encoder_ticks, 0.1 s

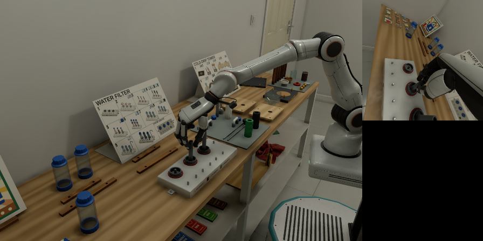R joints -31 25 87 0 34 -22, 657 403 906, 4 1 -100, 78 62 4, 13, tips 20 49 177, 34 82 178, 9 84 179, -14 61 80, -31 59 73. Torso joints 386. Base. Camera 296 1364 1517, 35 -83 -44, -92 -39 0
1694,2330,3041,2045,2432,1794,13,20,49,177,34,82,178,9,84,179,-14,61,80,-31,59,73,386,0,0,2048

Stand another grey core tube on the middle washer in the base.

1694,2330,3041,2045,2432,1794,26,20,43,177,33,91,178,9,91,179,-14,60,83,-31,58,77,386,0,0,2048
